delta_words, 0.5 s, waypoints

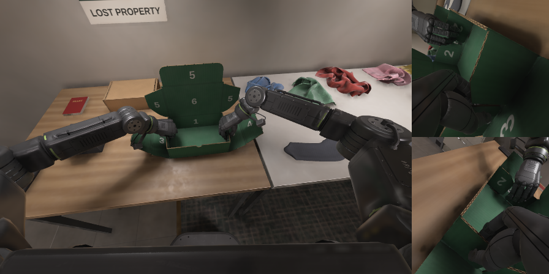R 87 508 377, 4 100 -6, -99 4 -12, 0, tips 13 32 104, 18 42 105, 5 41 105, -11 40 102, -24 40 92. L -153 523 398, -8 92 39, -99 -4 -12, 0, tips 13 -33 104, 19 -43 105, 4 -43 105, -11 -43 104, -24 -42 92. Base. Head -1 53. Camera 553, 0 80 60, 100 0 0

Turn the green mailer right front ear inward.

R down 5 near 1 tipaway 0t503523489i499493497m499493496r502492496l501499499 L near 2 tipaway 20 ccw 3 tipleft 6 open 1t503479491i498508496m500508496r501508496l503503499 B500500500
